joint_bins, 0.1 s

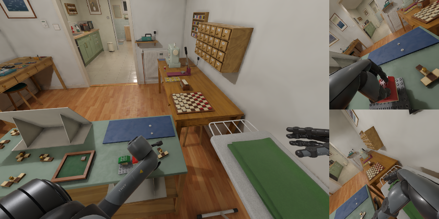R joints 11 70 3 114 -80 56 -122, 505 -164 397, -2 88 -47, 96 -11 -25, 96, tips 17 -13 122, 29 106 124, 6 107 125, -18 107 121. L joints -17 18 -11 125 -21 -92 70, 411 354 86, 3 -1 -100, -50 -87 -1, 6, tips 17 -31 123, 25 -62 125, 6 -44 75, -13 -40 67. Torso joints 694. Camera 124 41 683, 69 39 -60, 49 -87 0

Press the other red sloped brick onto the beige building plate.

127 128 129 128 128 128 128 255 128 128 128 128 128 128 128 128 128 128 128 128 129 128 129 131 131 124 124 27 128 128 128 128 127 128 128 128 128 128 128 128 128
